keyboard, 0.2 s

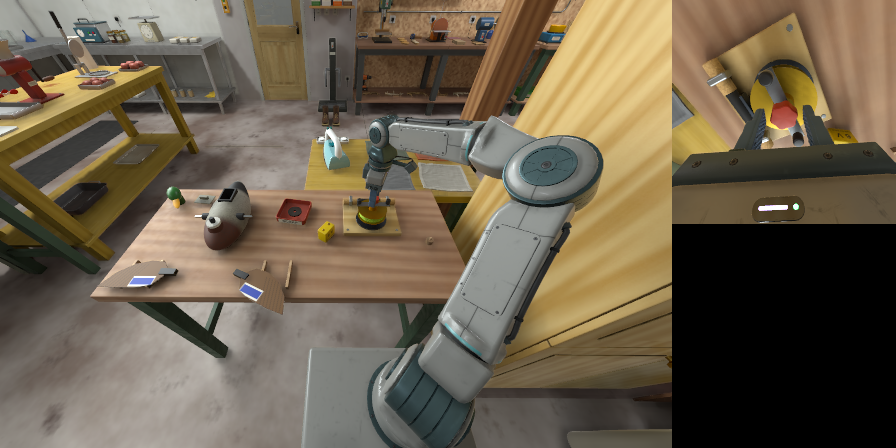R 126 481 566, -1 100 1, -35 0 -94, 46. Camera 600, 0 73 68, 100 0 0

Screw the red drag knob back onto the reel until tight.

> d1 w1 q25
